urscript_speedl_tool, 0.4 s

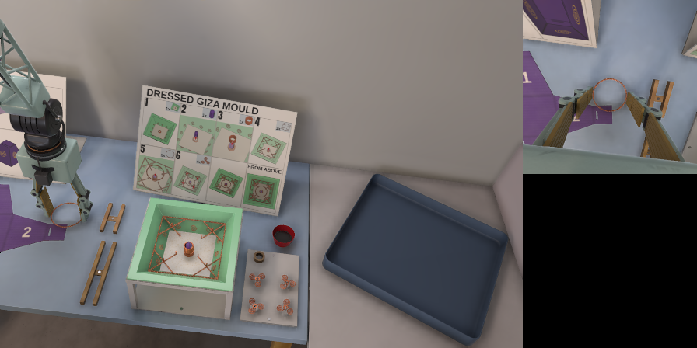R -421 1106 833, 0 100 -1, 100 0 -9, 87. Camera 1126, 7 73 67, 99 -10 0

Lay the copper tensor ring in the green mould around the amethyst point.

speedl(in_tool([-0.019, 0.055, -0.092, 0.00, 0.00, 0.00]), a=5)
rq_move(133)
